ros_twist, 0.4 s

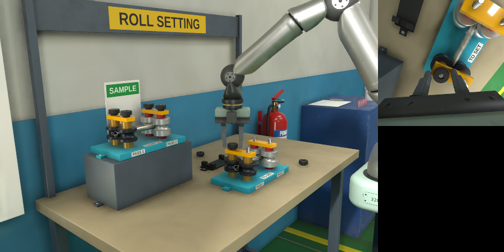R 237 -439 983, 0 -1 -100, -50 86 0, 42. Base. Camera 1135 193 1272, -72 -66 -20, -67 74 -3

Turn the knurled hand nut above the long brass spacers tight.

twist: {linear: {x: 0.000, y: -0.001, z: 0.000}, angular: {x: 0.00, y: 0.03, z: 2.24}}
gripper: {position: 0.042}
cmd_vel: {linear: {x: 0.000, y: 0.000}, angular: {z: 0.000}}
